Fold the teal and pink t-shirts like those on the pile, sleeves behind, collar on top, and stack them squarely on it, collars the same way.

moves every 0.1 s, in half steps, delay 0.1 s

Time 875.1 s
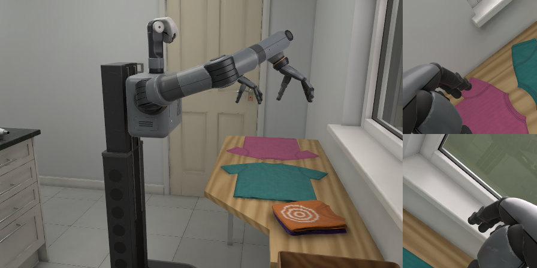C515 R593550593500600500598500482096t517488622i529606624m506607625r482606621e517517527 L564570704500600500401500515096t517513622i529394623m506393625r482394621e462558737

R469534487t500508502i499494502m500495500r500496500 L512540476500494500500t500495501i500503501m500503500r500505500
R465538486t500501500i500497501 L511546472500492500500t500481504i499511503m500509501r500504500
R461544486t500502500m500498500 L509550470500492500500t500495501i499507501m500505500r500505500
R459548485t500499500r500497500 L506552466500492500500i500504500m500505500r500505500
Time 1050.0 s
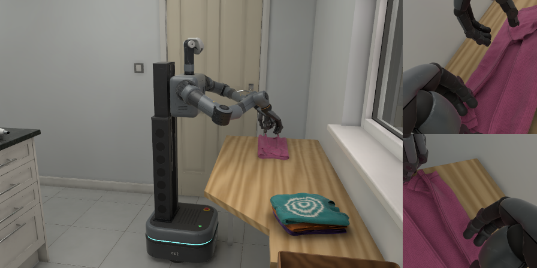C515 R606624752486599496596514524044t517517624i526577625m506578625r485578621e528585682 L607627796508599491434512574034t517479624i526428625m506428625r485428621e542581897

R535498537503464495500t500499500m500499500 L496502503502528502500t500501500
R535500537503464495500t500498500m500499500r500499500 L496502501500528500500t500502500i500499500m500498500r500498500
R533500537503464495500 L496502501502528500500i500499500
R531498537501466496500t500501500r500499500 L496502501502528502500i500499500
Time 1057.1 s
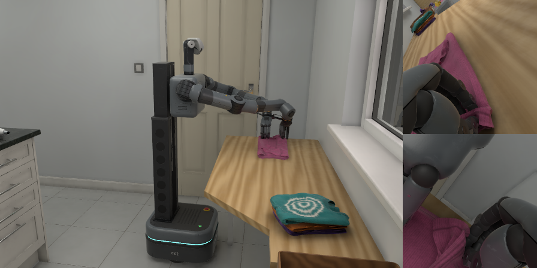C515 R632645785500600495517505598000t518546618i525559623m506560623r486559621e550581733 L604643793499600492518508598000t518457619i525441623m506440623r486441621e554584885

R501508492t502514494i499487496m500493498r500498500 L499506494500500500500t503481491i499516494m500508497r500502500
R501508492t503519490i499484494m500492497r500498500 L499506494t504477489i498519493m500509497r500502500
R501508492t504523487i498482492m500491496 L499508494t504475486i498521491m500510496r500502500
R501508492t504524487i498481492m500490496r500498500 L499508494t504474486m500510496r500502500
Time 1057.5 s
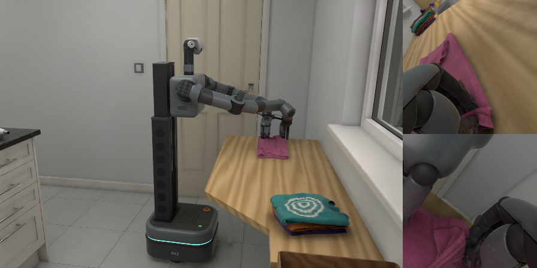C515 R632645784500600495517505598000t517547619i524557623m506558623r487556621e550581732 L604643792499600491518509598000t517457620i525441624m506442623r487444621e554584884

R499506492 L499508494t504473485i498522490m500511495r500502500
R499506492i499484493m500490496r500498500 L499506494r500502500
Rt505519489i499483492m500489496r500498500 Lt505473485
R501508496
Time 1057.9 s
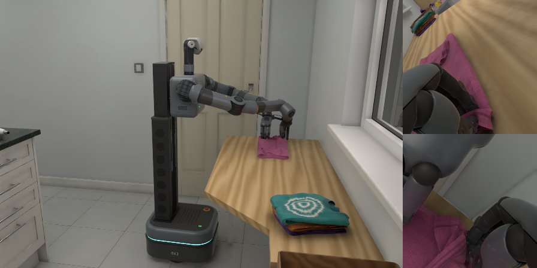C515 R632645783500600495517505598000t516552617i524554623m506558623r487554621e550582731 L604643791499600491518509598000t517457620i525441624m506442624r487446621e554584884

Rt505520488m500489495 Lt505472485
Ri499482491m500488495r500499500 Lm500511495r500501500
Li498523490
L500508498m500512495
Lr500501500
Lt505471484
Li498524489m500512495r500502500
hold
Lm500513495
Lm500513494
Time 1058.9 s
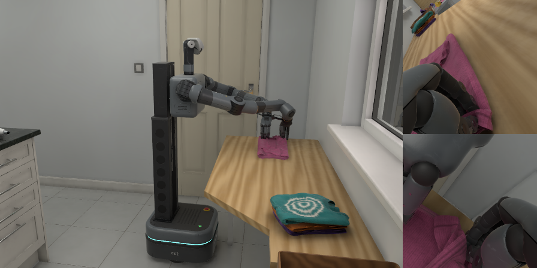C515 R632645783500600495517505598000t516552617i524554623m506557624r487552621e550582731 L604643791499600491518509598000t517457620i525442625m506443625r487448622e554584884

Lt505470483
Li498524489
hold
R501502494 L499504496
R498496488 L499498492r500501499
R498490486 L498492488502500500500
R498482486i498481491 L498484486502500500500
R496478487 L495478485502500500500i498525488m500513494
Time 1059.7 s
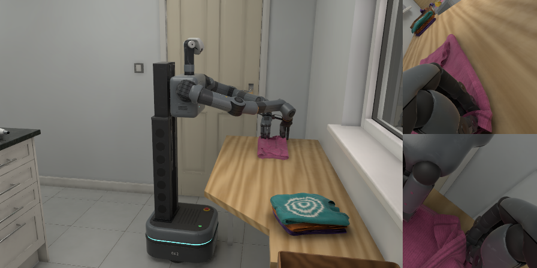C515 R632644781499600495517505598000t516552617i524554623m506557624r487552621e550582728 L603642790499600492518508598000t517456620i524442625m506443625r487449621e555584884

R496478487502502500500 L495478485
R497476484r500499500 L495478483502500500500
R497476480 L497476480
R494476479502500502500t506521488 L497474480502500500500
